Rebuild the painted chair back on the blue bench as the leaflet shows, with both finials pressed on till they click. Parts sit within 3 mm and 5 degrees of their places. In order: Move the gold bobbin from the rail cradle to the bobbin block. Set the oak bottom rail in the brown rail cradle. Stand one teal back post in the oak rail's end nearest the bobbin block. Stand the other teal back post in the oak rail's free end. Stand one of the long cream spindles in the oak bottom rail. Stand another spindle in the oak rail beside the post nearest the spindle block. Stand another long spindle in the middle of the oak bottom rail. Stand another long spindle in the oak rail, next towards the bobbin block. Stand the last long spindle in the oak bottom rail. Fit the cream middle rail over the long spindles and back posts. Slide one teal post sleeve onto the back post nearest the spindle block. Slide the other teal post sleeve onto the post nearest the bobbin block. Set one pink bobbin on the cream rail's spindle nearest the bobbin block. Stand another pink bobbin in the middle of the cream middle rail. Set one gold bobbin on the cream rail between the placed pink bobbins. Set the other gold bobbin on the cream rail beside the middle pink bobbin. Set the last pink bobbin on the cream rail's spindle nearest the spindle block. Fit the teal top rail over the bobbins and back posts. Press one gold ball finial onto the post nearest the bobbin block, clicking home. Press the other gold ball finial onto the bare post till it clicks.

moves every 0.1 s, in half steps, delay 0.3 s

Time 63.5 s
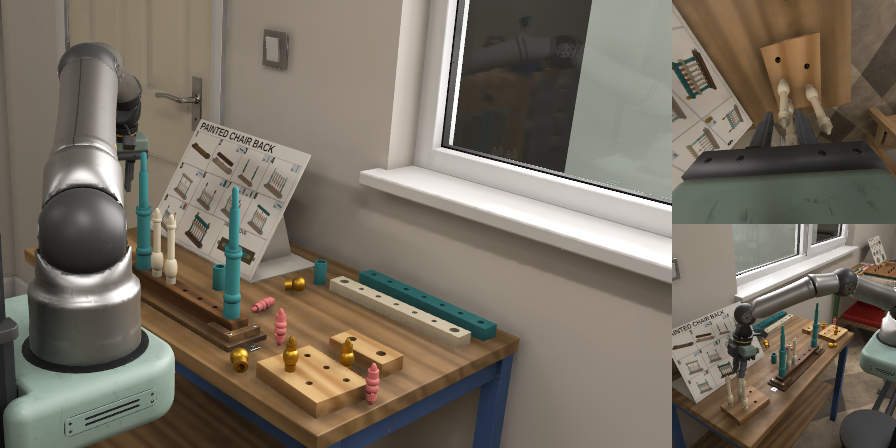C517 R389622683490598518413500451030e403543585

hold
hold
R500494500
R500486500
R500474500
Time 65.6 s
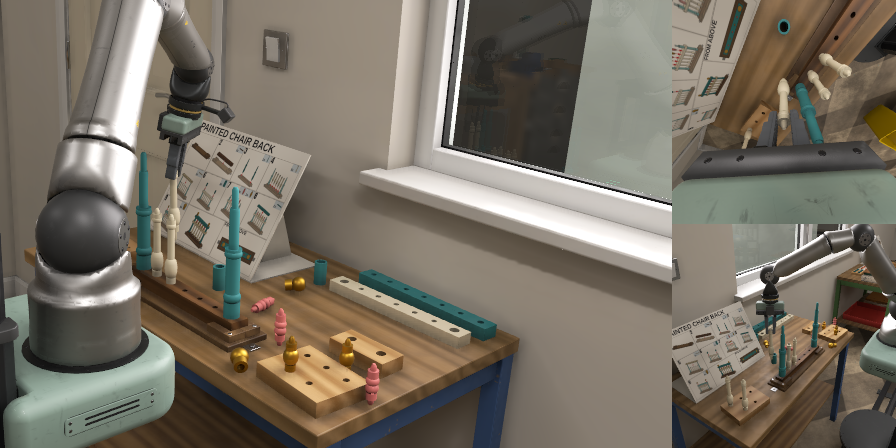C517 R427602645482598501489499401017e429509562

R520522399500448502500
R501532418500462502500
R490540446500480502500
R489534474500492500500
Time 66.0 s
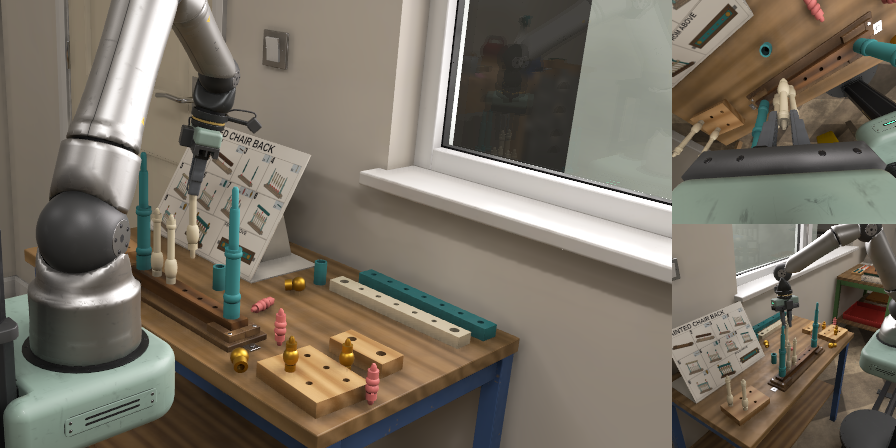C517 R439604624481598493532500405017e436502551

R496520492
hold
hold
R500500500
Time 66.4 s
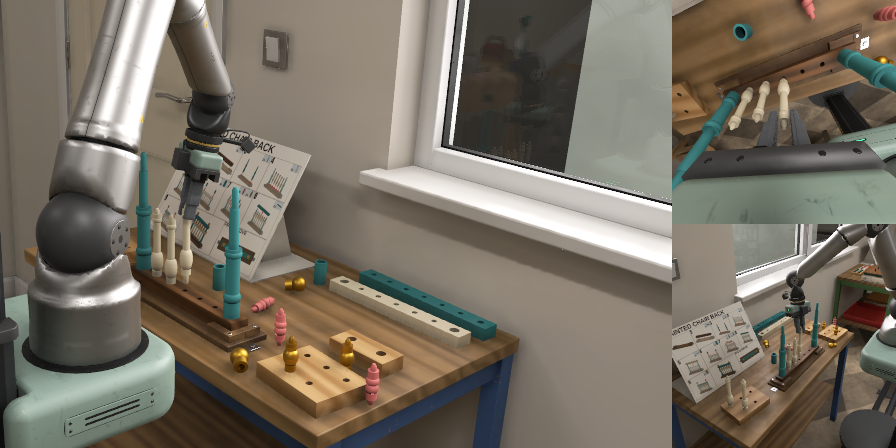C517 R438612611482598490549500413017e436499546

hold
R500502500
R500504500
R500508500
R500510500
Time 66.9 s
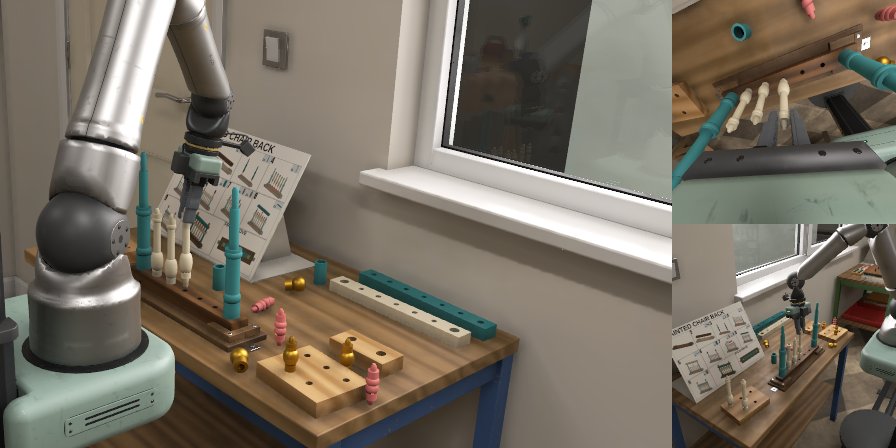C517 R438613611482598490549500413017e436500546

R500512500
R500510500
R500510500
R500510500
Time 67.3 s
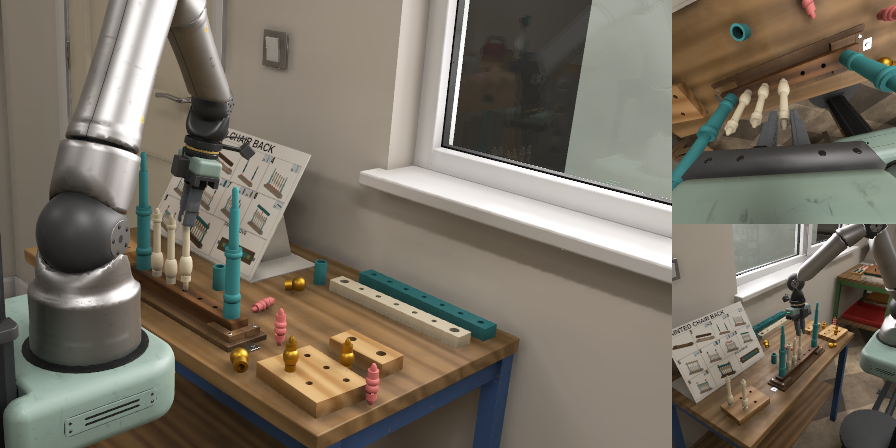C517 R438614611482598490549500413017e436500547

R500510502
R500510500
R500510500
R500510500
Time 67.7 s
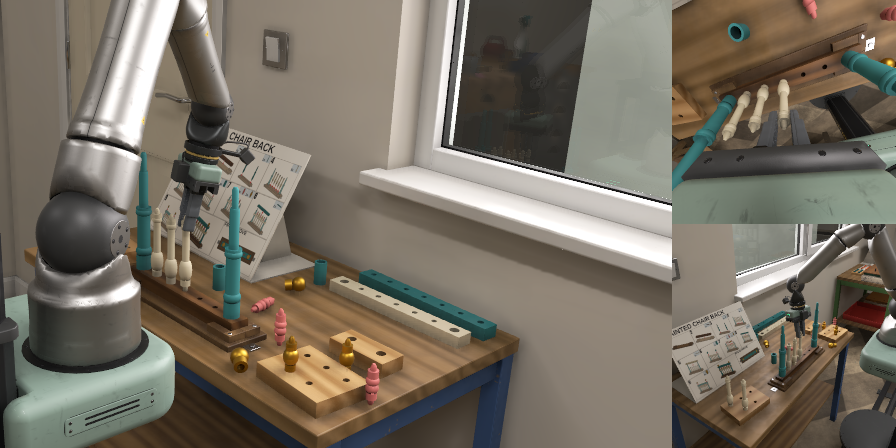C517 R438617611482598490549500413017e437501549

R500510500
R500506500
hold
hold
